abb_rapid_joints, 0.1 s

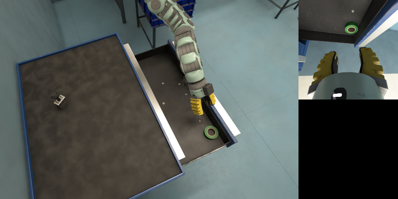R joints -60 6 -29 22 -32 -24 -47, 235 500 160, -12 67 -73, -95 -29 -12, 51. Torso joints 650. Camera 550 691 820, -17 -42 -89, -92 40 -2
MoveAbsJ [-59.9,6.3,-29.1,21.7,-31.5,-24.1,-47.4], vmax, fine, tool0;
g_MoveTo 51.4;
Set_torso [650.4];

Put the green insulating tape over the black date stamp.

MoveAbsJ [-50.7,7.1,-29.1,20.2,-22.2,-24.9,-50.1], vmax, fine, tool0;
g_MoveTo 50.0;
